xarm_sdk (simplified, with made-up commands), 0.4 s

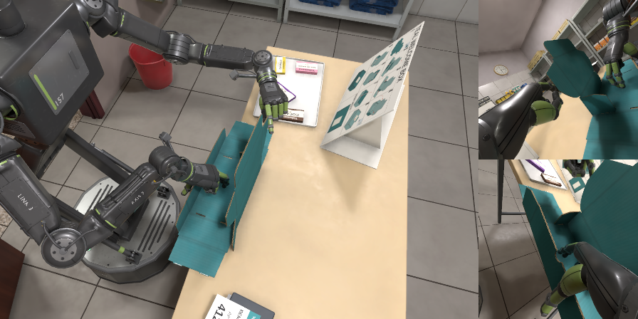R 456 -32 821, -5 -6 -100, 80 59 -8, 96, tips 15 -16 120, 24 106 124, 6 106 125, -10 40 66, -21 39 60. L 600 194 897, 31 -59 -74, -34 66 -67, 0, tips 33 -78 94, 29 -109 122, 5 -40 64, -10 -37 59, -22 -37 54. Base. Camera 706 -499 1759, -16 53 -83, 96 29 0
right.set_servo_cartesian([455.7, -31.6, 821.0, -175.4, 1.2, 126.5])
right.set_gripper_position(850)
right.move_thumb(14.6, -16.3, 120.2)
right.move_index(23.5, 106.3, 123.8)
right.move_middle(6.5, 106.2, 124.5)
right.move_ring(-9.8, 40.1, 65.9)
right.move_little(-20.9, 39.0, 59.6)
left.set_servo_cartesian([599.8, 193.9, 897.4, -138.1, 0.4, -152.8])
left.set_gripper_position(0)
left.move_thumb(32.9, -78.2, 94.4)
left.move_index(28.6, -109.3, 121.7)
left.move_middle(5.4, -40.4, 63.9)
left.move_ring(-9.8, -37.2, 58.9)
left.move_little(-21.9, -37.1, 54.3)
base.move(0.0, 0.0, 0.0)

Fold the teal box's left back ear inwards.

right.set_servo_cartesian([450.8, -34.3, 809.2, -172.1, 0.9, 126.6])
right.set_gripper_position(847)
right.move_thumb(15.2, -15.8, 120.4)
right.move_index(24.3, 106.9, 123.9)
right.move_middle(6.4, 102.3, 127.5)
right.move_ring(-9.8, 40.2, 65.9)
right.move_little(-20.6, 39.0, 59.6)
left.set_servo_cartesian([603.9, 193.4, 896.8, -138.0, 0.4, -152.5])
left.move_thumb(33.0, -77.6, 95.4)
left.move_index(28.9, -109.5, 121.6)
left.move_middle(5.4, -40.4, 64.2)
left.move_ring(-9.9, -37.2, 58.8)
left.move_little(-21.7, -37.1, 54.2)
